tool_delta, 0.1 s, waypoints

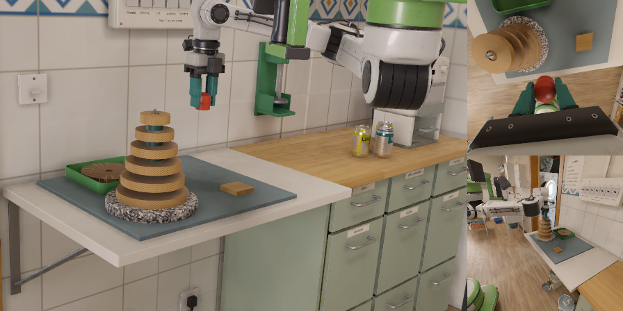R -58 288 1570, 0 100 0, 71 0 70, 40. Base. Camera 586, 2 26 97, 100 -7 0

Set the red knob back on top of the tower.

R552432464500501443492 B500500500
